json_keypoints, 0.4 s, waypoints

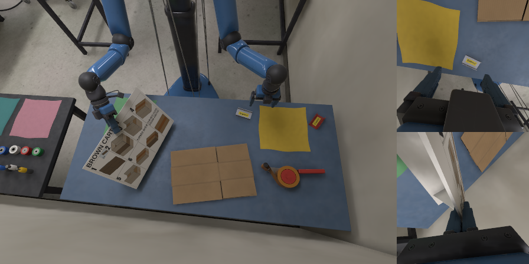R 660 -186 287, 60 25 -76, 29 82 50, 7. L 447 470 223, 0 0 -100, 0 -100 0, 94. Base. Camera 920 260 1067, -34 -9 -94, -10 99 -6
{"right": {"points": [588.1, -216.5, 377.9, 655.7, -197.1, 279.8, 663.6, -174.8, 293.3]}, "left": {"points": [447.6, 469.7, 343.3, 447.5, 412.7, 223.3, 447.5, 526.7, 223.3]}, "base": [0.0, 0.0, 0.000]}

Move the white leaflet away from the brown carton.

{"right": {"points": [616.6, -243.2, 378.8, 688.3, -252.0, 282.4, 700.5, -239.7, 292.5]}, "left": {"points": [447.2, 469.8, 343.4, 447.2, 412.8, 223.4, 447.2, 526.8, 223.4]}, "base": [0.1, -0.1, 0.000]}
